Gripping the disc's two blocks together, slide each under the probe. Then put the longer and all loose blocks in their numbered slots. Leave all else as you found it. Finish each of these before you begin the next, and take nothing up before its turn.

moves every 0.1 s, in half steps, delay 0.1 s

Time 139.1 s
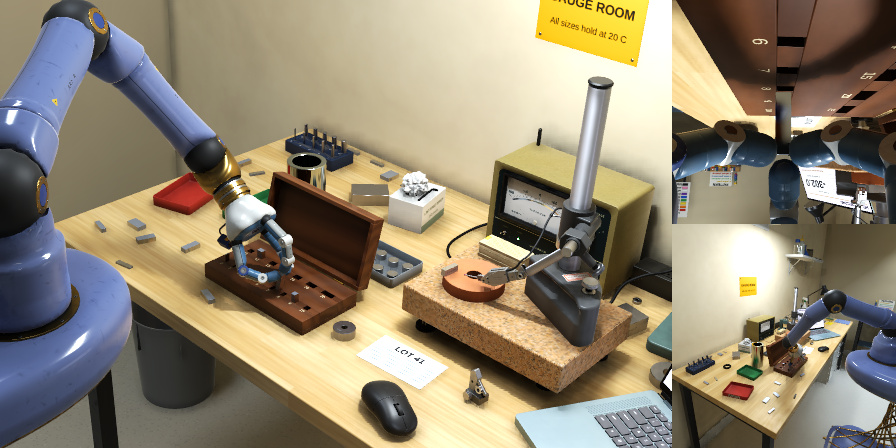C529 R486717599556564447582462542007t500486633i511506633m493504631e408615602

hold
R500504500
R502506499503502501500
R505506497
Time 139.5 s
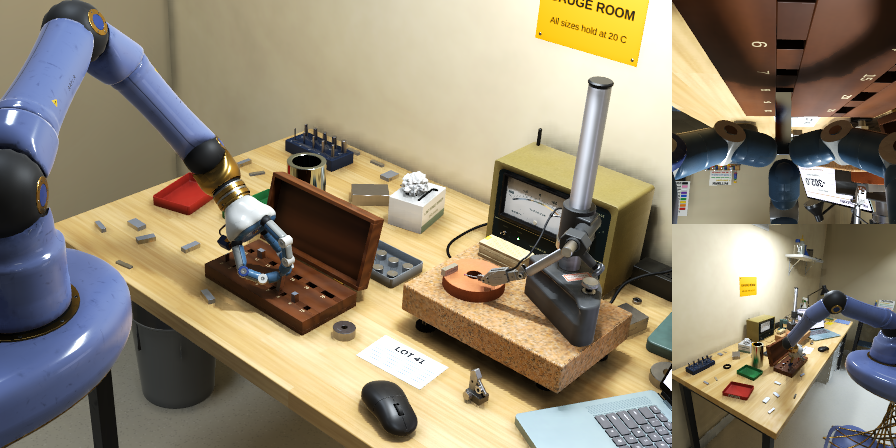C529 R486718599556564447582462542007t500487633i511506633m493504631e408616602

R506504494501500502500
R507504493
R507502493
R506502494
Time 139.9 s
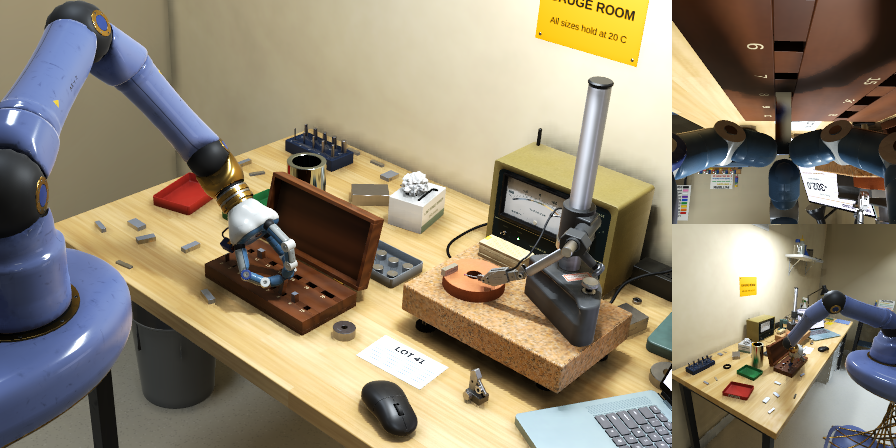C529 R487719598556564448583462541007t500486633i511506633m493504631e409616602

R504500495
hold
hold
hold
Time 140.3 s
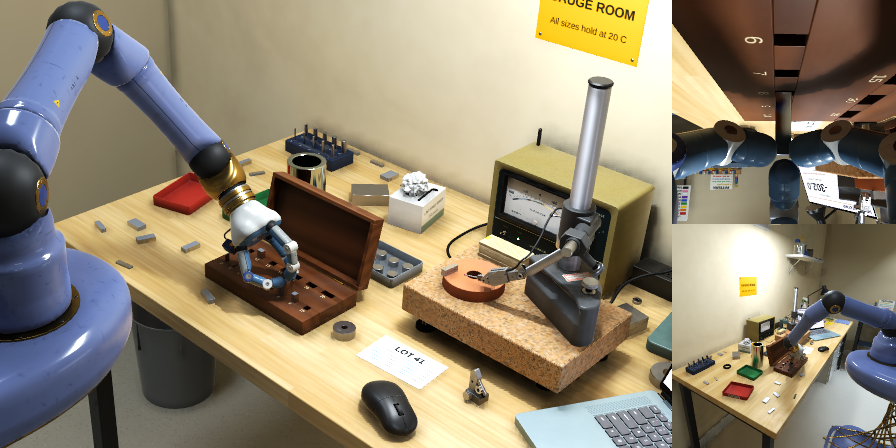C529 R488719597556564448583462541007t500486633i511506633m493504631e410616602

R500500500
hold
R501502502
R501504502
R497504502
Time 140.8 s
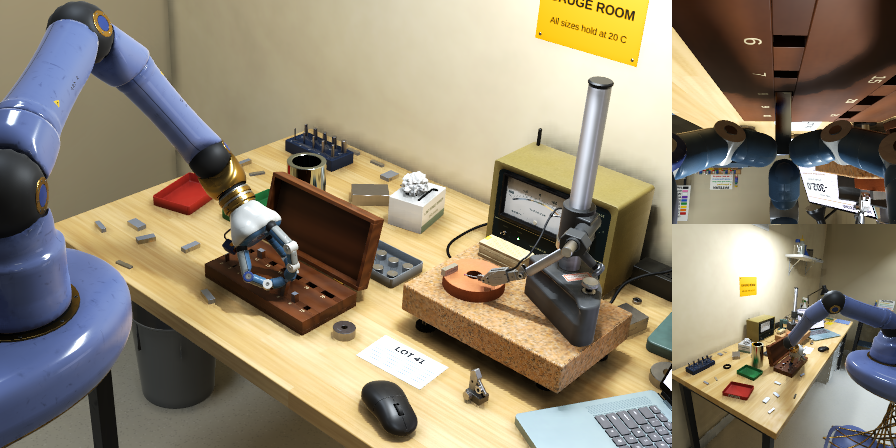C529 R488719597556564448583462541007t500486633i511506633m493504631e410616602

R495502503
R495502503501500502500
R498502504505500504500
R497502502506500506500
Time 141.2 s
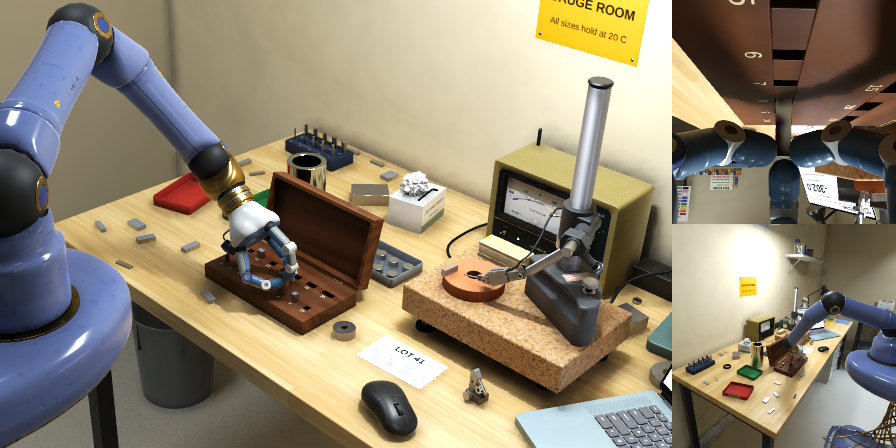C529 R487720598555565448583462541007t500487633i511506633m493504631e410617602

R497502502506500506500
R498504504506500506500
R498504501506500506500i499498499
Rt500501500i499499500
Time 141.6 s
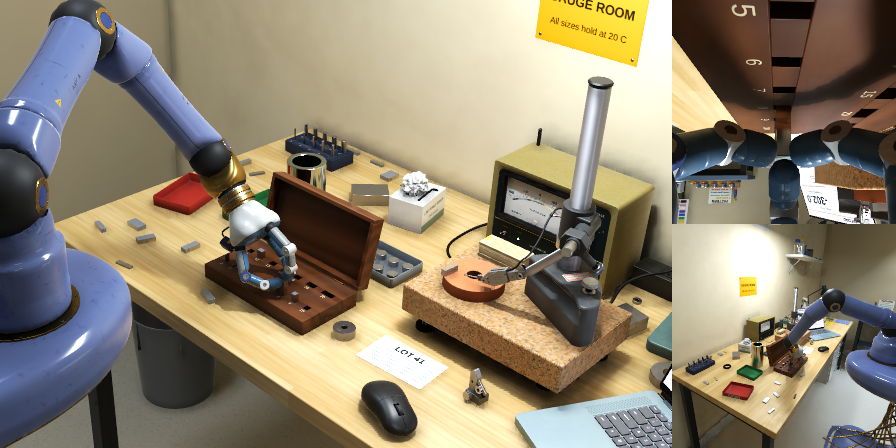C529 R486721599553569451584463539007t500487633i511506633m493504631e411614601

R500500500t500499500i501500500
Rt500498500i501501500m499501500
R500500500t500497500i502501500m498501500
Rt500497500i503502500m494503501
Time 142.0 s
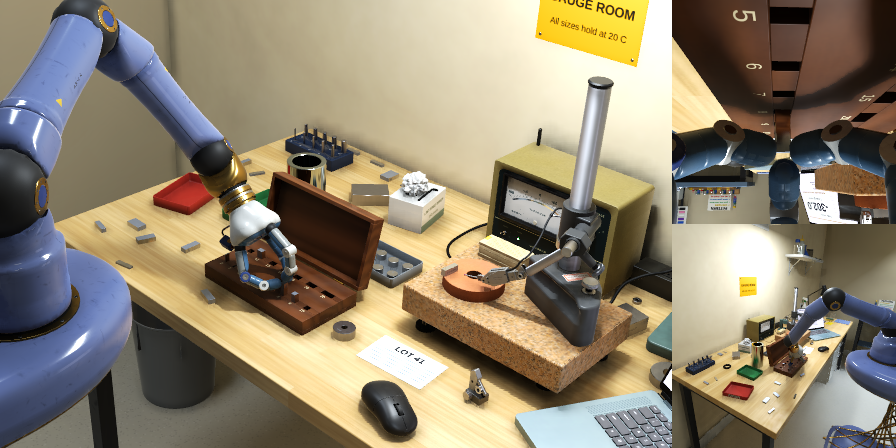C529 R486721599552571452585464539008t500486633i512506633m492505631e412614601

hold
hold
Rm498501501
hold
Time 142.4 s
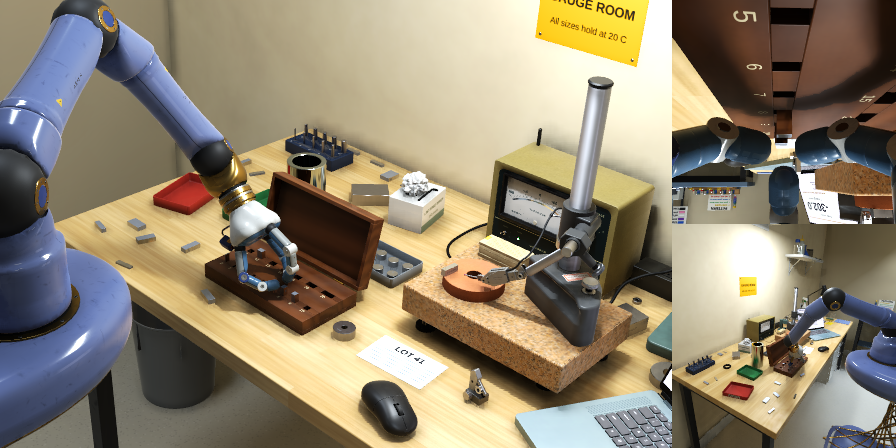C529 R486721599552571452585464539017t500483633i514508633m487508632e412614601

hold
R496478505498498501500m499501500
R491458511496496505500
R487458520492482517500
R487470528484466530500
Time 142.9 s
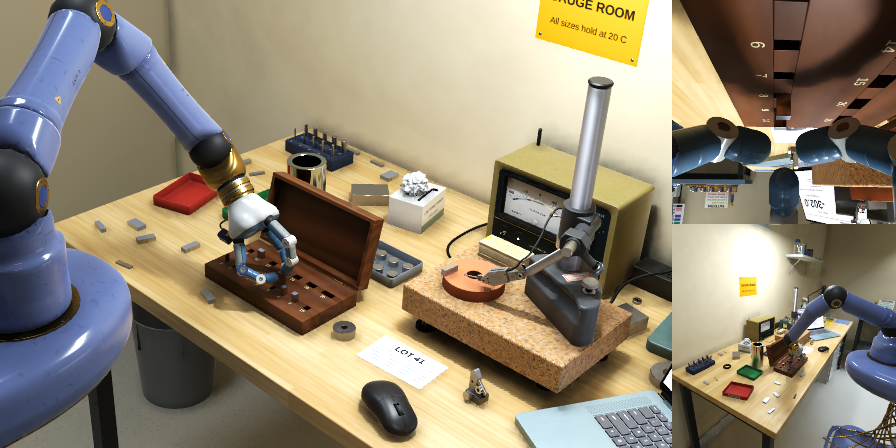C529 R485717600551571452585466540018t500483633i515508633m486508632e411610600

R485476536477450542500
R483478543474440548500
R481478544475436550500
R481480544476434547500
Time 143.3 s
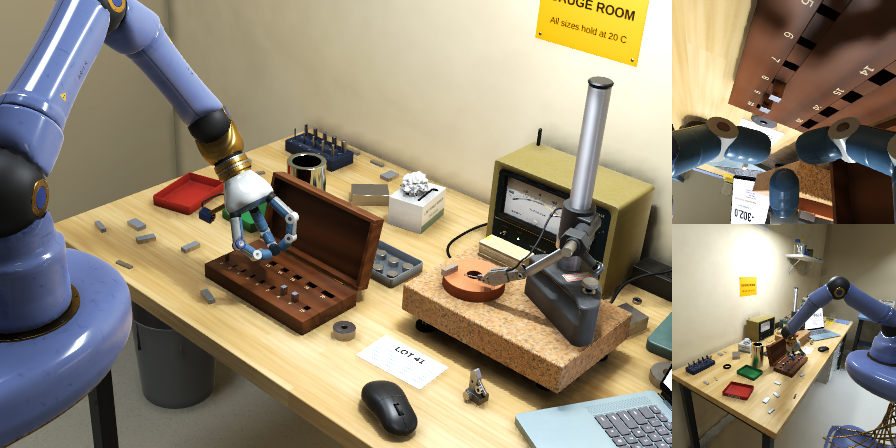C529 R481711608546578457570497571018t500483633i514508633m486509632e418602594

R482480545478430546500
R482480545480428547500
R481480544482428545500
R482480545484426542500
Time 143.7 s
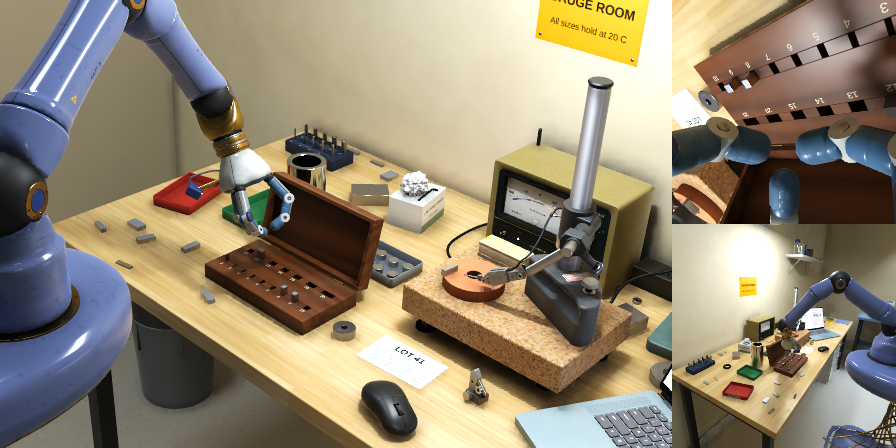C529 R477707618537586465521529593018t500483633i514508633m486509632e426597589

R482480545488424539500
R483480543489424538500
R483480543490422535500
R483480543493420533500
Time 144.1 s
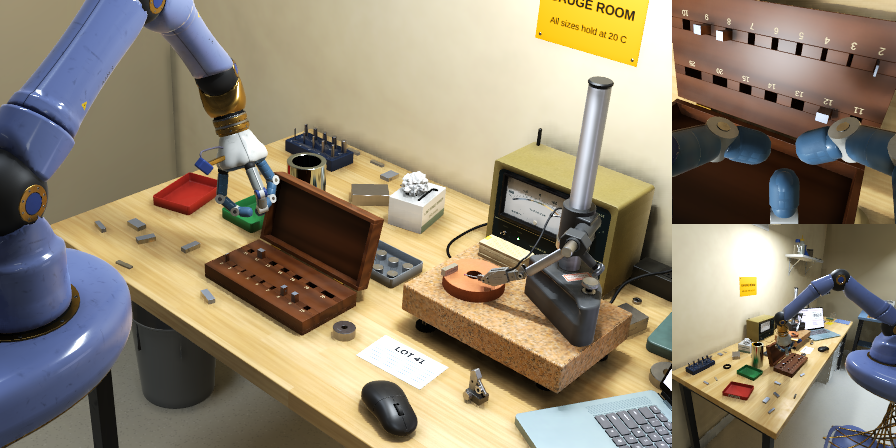C529 R473703628528593474459536584018t500483633i514508633m486509632e433595584

R482480545495420532500
R483480543497420531500
R481482544499418527500
R481480544502418525500
